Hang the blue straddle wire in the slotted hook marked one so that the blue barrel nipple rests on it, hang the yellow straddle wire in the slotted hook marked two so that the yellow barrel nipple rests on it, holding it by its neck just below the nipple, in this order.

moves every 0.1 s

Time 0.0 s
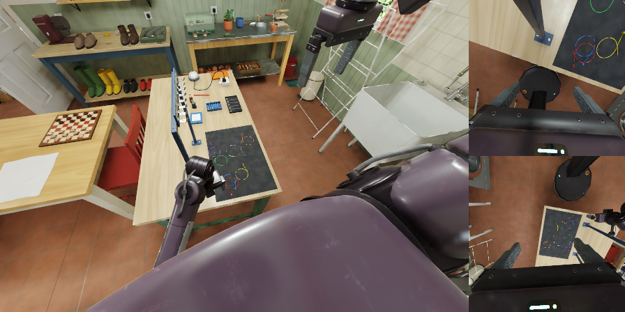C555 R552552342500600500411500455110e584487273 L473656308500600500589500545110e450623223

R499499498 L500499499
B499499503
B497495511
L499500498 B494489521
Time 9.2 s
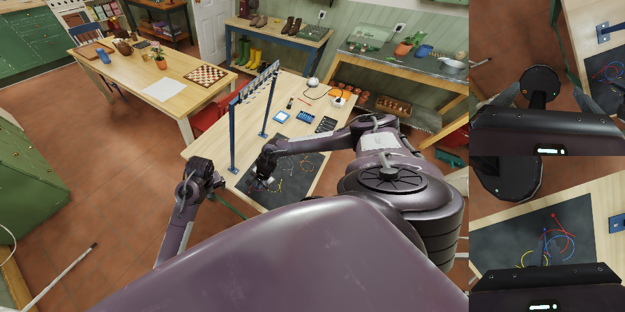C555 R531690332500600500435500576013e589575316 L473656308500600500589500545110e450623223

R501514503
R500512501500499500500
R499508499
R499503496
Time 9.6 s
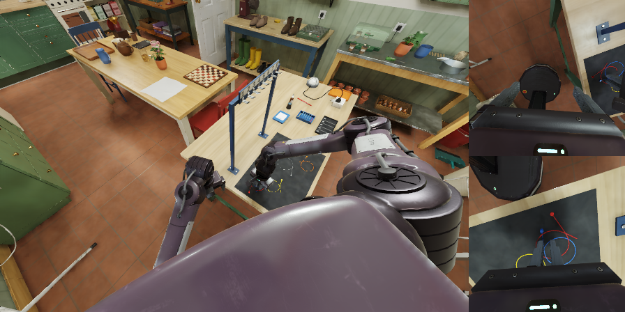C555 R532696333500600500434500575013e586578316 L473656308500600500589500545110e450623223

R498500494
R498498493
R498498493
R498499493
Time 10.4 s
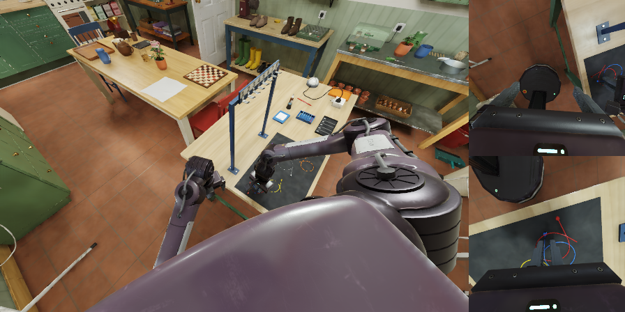C555 R531696329500600500434500575013e587578316 L473656308500600500589500545110e450623223

hold
hold
R500499498501508500500
R500500497501516500500
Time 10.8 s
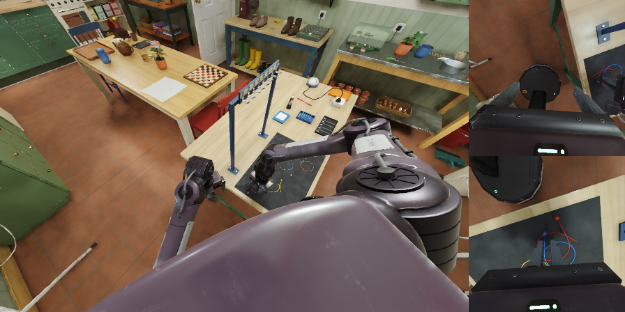C555 R531696329500600500437500578013e587578315 L473656308500600500589500545110e450623223

R500503498500511500500
R500504499500504500500
hold
hold
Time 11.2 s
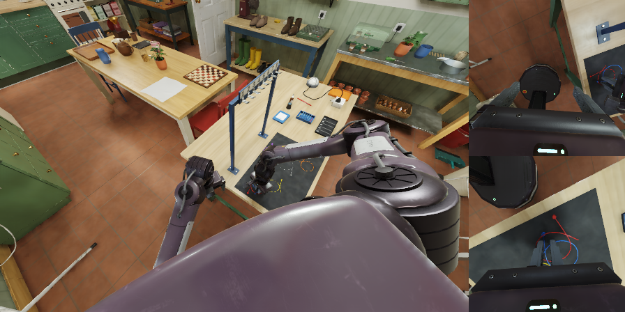C555 R530697329500600500446500584013e587579315 L473656308500600500589500545110e450623223

hold
hold
hold
R500499499500500500497
hold
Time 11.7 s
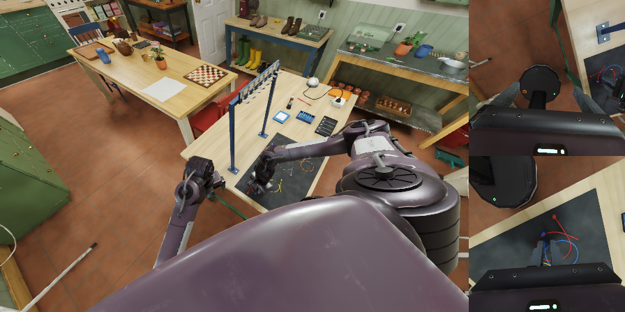C555 R531697329500600500446500584013e587579315 L473656308500600500589500545110e450623223

hold
R499499499500500500497
hold
R499499499500500500497
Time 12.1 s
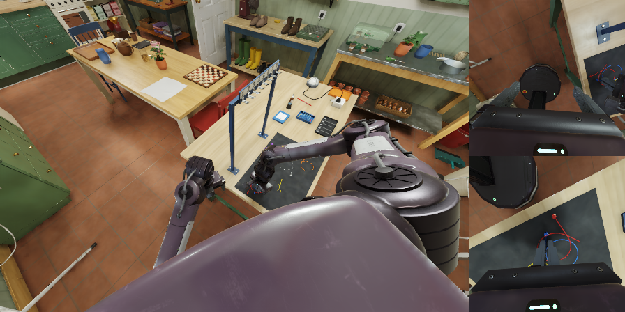C555 R530697329500600500446500584000e587579315 L473656308500600500589500545110e450623223

hold
hold
hold
hold
R500500498500500500510
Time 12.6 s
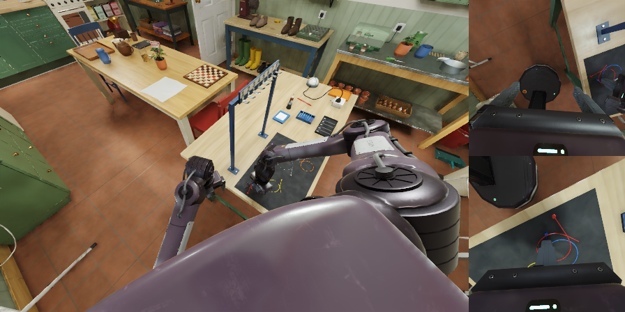C555 R530697329500600500446500584000e587579315 L473656308500600500589500545110e450623223

hold
hold
hold
R500499499
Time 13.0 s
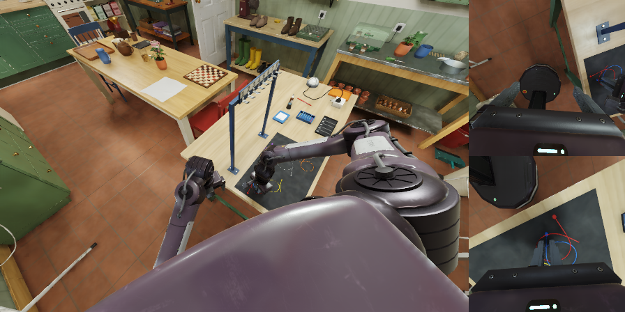C555 R531697329500600500446500584010e587579315 L473656308500600500589500545110e450623223

R500499499501500500497
hold
hold
R500499499500500500509
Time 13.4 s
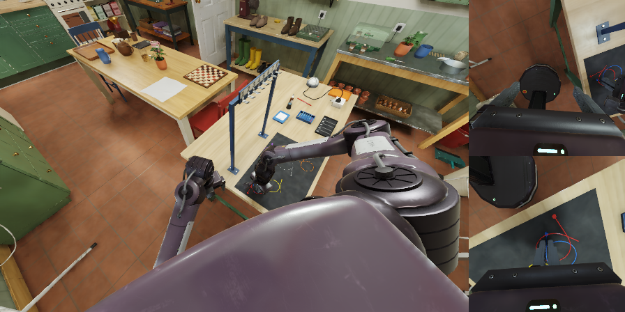C555 R531697329500600501446499584004e587579315 L473656308500600500589500545110e450623223

hold
hold
hold
hold
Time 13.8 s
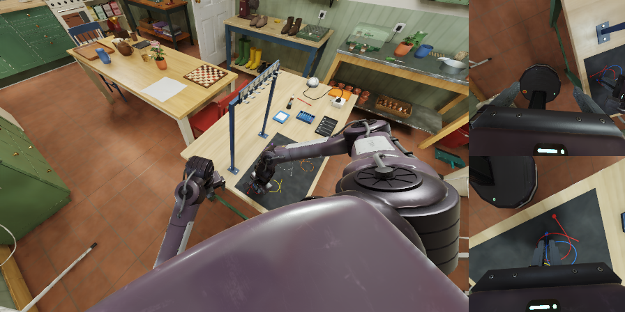C555 R531697329500600500446499584009e587579315 L473656308500600500589500545110e450623223

hold
R499500498500502500500
R498500498500507500500
R498499498500508500500
hold
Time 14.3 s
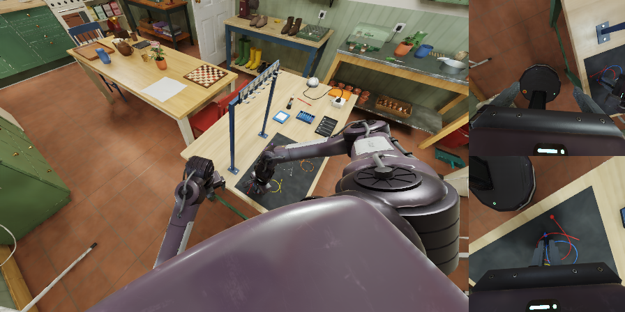C555 R530697329500600500453500588009e587579315 L473656308500600500589500545110e450623223

R499500498
hold
hold
R500497498
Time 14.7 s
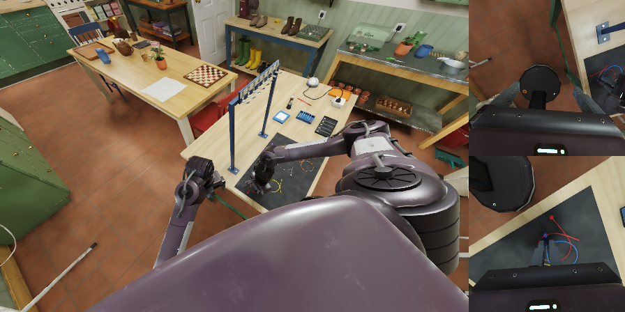C555 R530697329500600500453500588009e587580315 L473656308500600500589500545110e450623223

R500494498
hold
R499498500
hold
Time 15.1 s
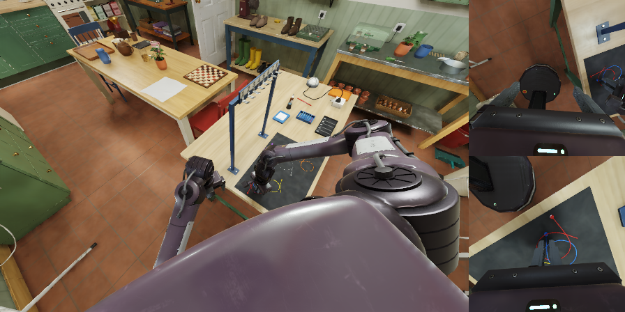C555 R530696329500600500453500588009e587579315 L473656308500600500589500545110e450623223

hold
hold
R500502498
R500504498500500500512
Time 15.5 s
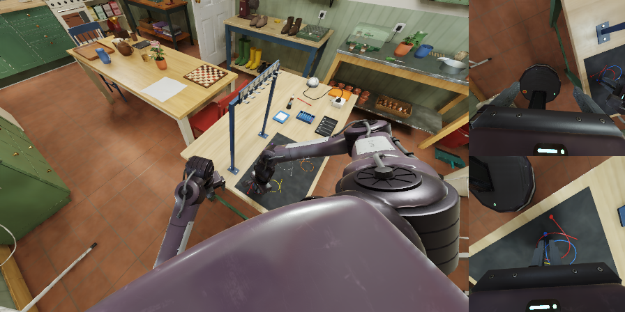C555 R530696329500600500453500588009e587579315 L473656308500600500589500545110e450623223

hold
R499500499
hold
hold
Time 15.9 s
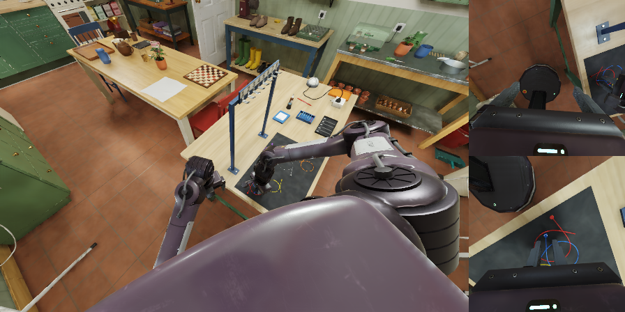C555 R530697329500600500453500588021e587580315 L473656308500600500589500545110e450623223

hold
hold
R499499501
R498499502
R498497501
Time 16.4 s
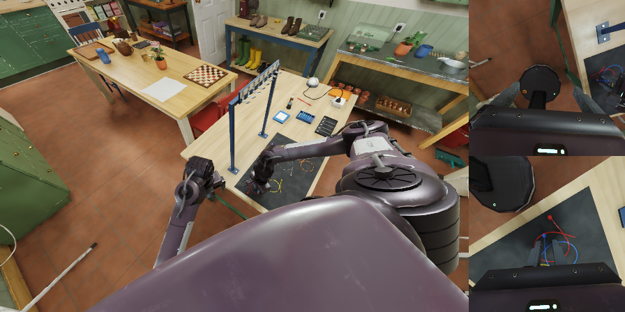C555 R529697329500600500453500588021e586580315 L473656308500600500589500545110e450623223

R500495499
R501495497
R502497495
hold
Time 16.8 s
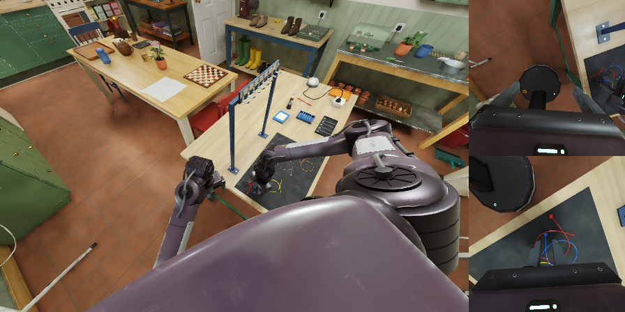C555 R530696328500600500453500588021e587579315 L473656308500600500589500545110e450623223

hold
hold
R500500499500500499497
hold
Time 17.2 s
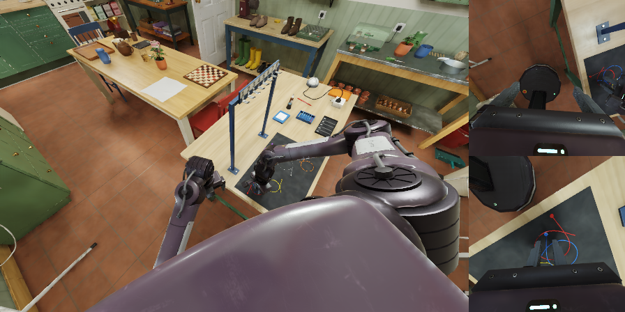C555 R530696328500600500453500588021e587579315 L473656308500600500589500545110e450623223

hold
R499499499500500500497
hold
R499499499500500500497
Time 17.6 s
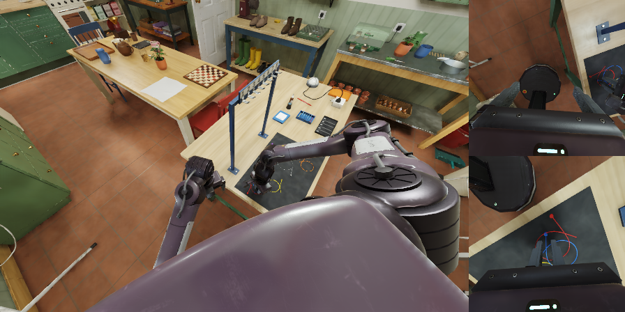C555 R530696329500600500453500588013e587579315 L473656308500600500589500545110e450623223

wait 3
R500499498
hold
hold
R500499499
R500499498502502498500
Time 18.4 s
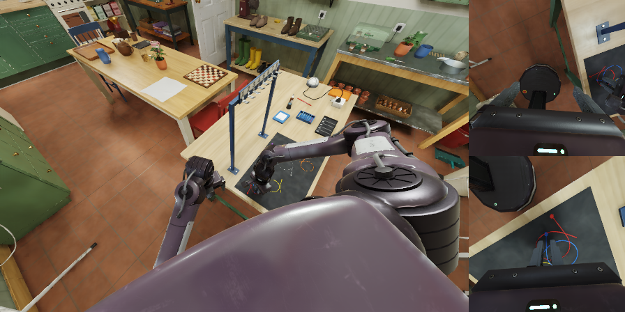C555 R530696328500600500453500588013e587579315 L473656308500600500589500545110e450623223

R501499495504506495500
R500500494503507495500
R500501497502504497500
R500502499
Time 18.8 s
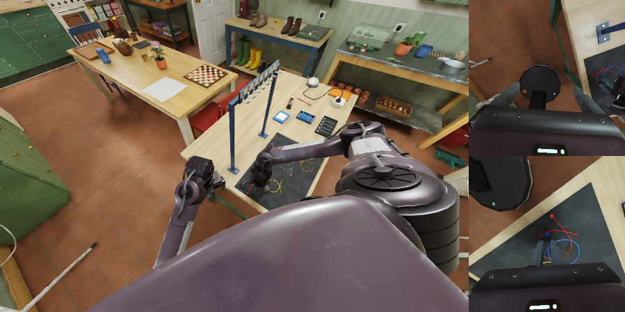C555 R530696327507600504460499592013e585581315 L473656308500600500589500545110e450623223

R500503499
R500502499
hold
hold
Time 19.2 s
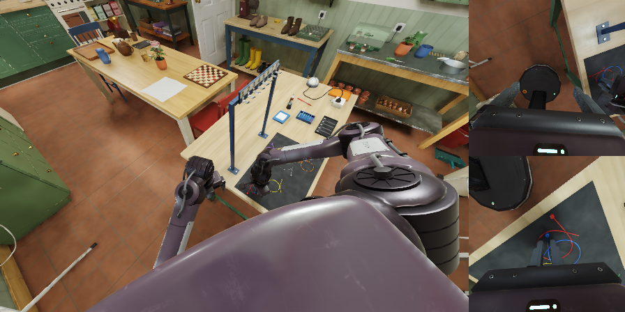C555 R530697327507600504460499592013e585581315 L473656308500600500589500545110e450623223

R500500498500500500497
hold
hold
hold
R500499499500500500496
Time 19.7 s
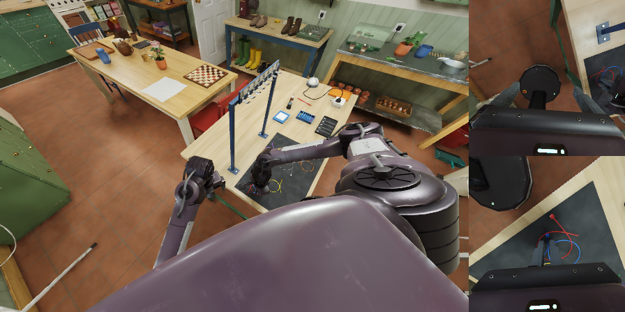C555 R530697327507600504460499592007e585581315 L473656308500600500589500545110e450623223

hold
R500500499500500500497
hold
hold
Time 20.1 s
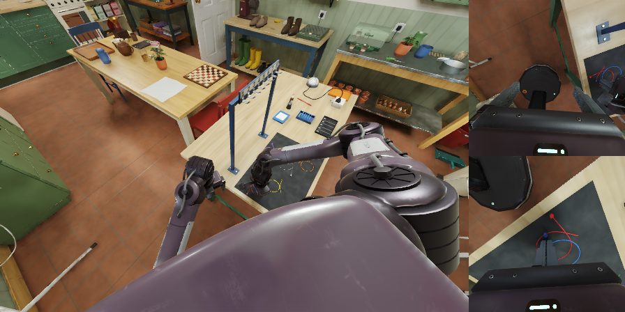C555 R530697327506600504460499592001e585581315 L473656308500600500589500545110e450623223

hold
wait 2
R500498500499502502500
R500497502498505504500
R500497505498512504500
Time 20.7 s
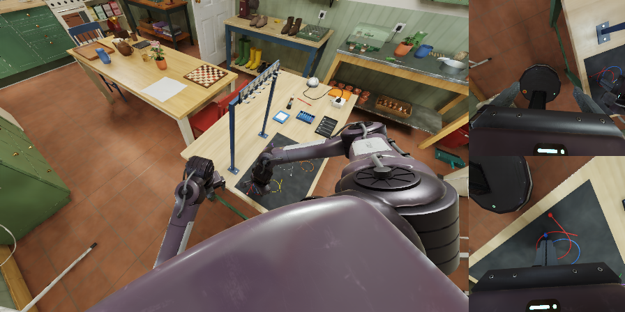C555 R531697328504600502463499593001e586580315 L473656308500600500589500545110e450623223

R499497508499519503500
R498497509500523502500
R498497508500523501500
R498498506500519501500
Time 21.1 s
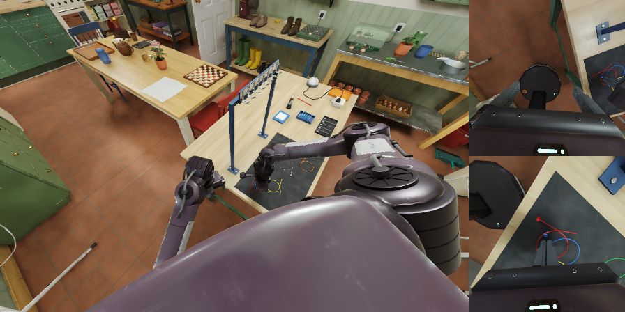C555 R530696332501600500495500600001e587581314 L473656308500600500589500545110e450623223

R498499504500514501500
R499499503500510500500
R500499502501506500500
R499499501501503500500
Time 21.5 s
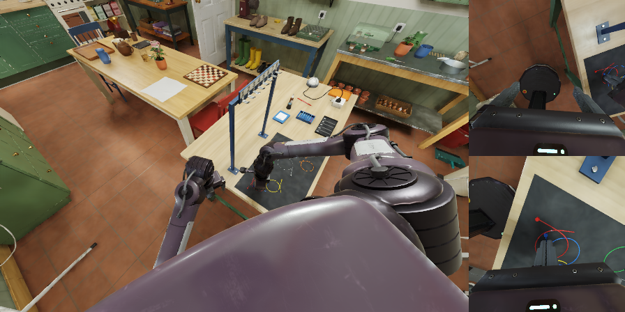C555 R530696334500600500512500599001e587581314 L473656308500600500589500545110e450623223

hold
hold
hold
hold
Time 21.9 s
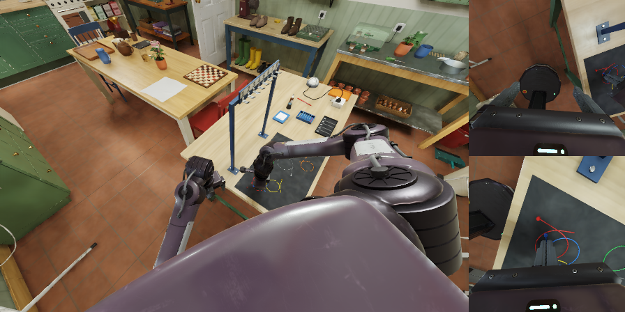C555 R530696334500600501513499599001e587581314 L473656308500600500589500545110e450623223

R500499498 L504503500501501500460
L509507502502503501460
L513511504506509503460
R500499499 L516514506512517504500
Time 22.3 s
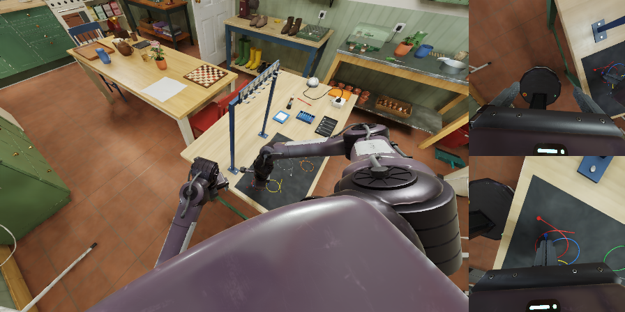C555 R530696334500600501512499599001e587581314 L477659309498600504592500539110e448623223

L518516507518524505500
L519517508522528504460
L519517509524531501460
L520517509525532499460
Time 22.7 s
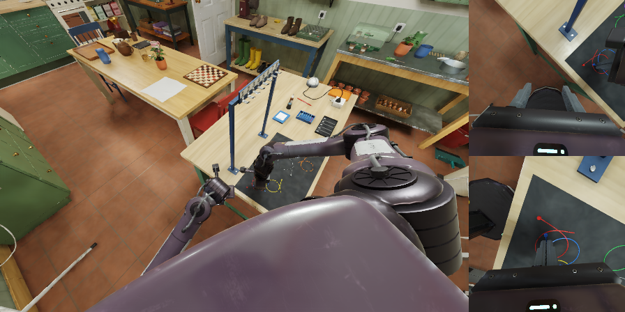C555 R530696334500600501512499599001e587581314 L485667314500594535600500499056e432623221

L521517509525532496464
L521517509524532493500
L521517509523532490500
L521517510522531487500
